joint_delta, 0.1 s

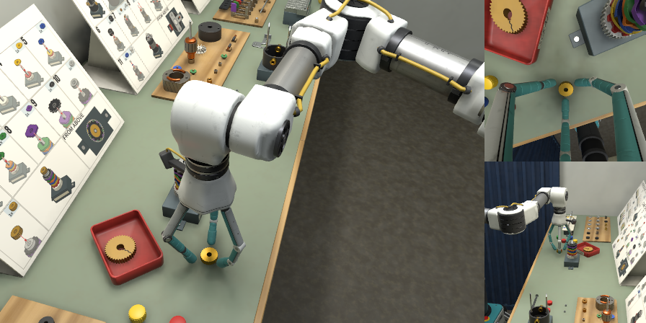R joints 101 29 -89 114 94 -91 -135, 537 -12 19, -1 0 -100, -76 -65 0, 40, tips 0 -27 199, 23 13 199, -23 14 199. Torso joints 251. Base. Camera 377 392 643, 19 -70 -68, -95 -31 5

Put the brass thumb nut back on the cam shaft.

R492501495503489505492495t500502500i497498499m503498499 B500500500
